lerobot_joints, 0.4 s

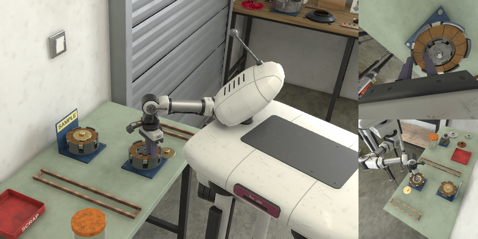R joints 75 102 -77 122 -70 96 -26, 611 -78 91, -7 1 -100, 97 -25 -7, 30. Torso joints 596. Base. Camera -379 978 1202, 53 -65 -55, -75 -66 6
{"j1.pos": 74.6, "j2.pos": 102.1, "j3.pos": -77.4, "j4.pos": 121.7, "j5.pos": -69.7, "j6.pos": 96.3, "j7.pos": -26.4, "grip.pos": 27, "t1.pos": 596.0, "forward.pos": 0.0, "left.pos": 0.0, "turn_left.pos": 0.0}

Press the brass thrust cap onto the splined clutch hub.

{"j1.pos": 76.6, "j2.pos": 103.6, "j3.pos": -73.6, "j4.pos": 117.7, "j5.pos": -69.1, "j6.pos": 100.4, "j7.pos": -37.8, "grip.pos": 32, "t1.pos": 596.0, "forward.pos": 0.0, "left.pos": -0.2, "turn_left.pos": 0.0}
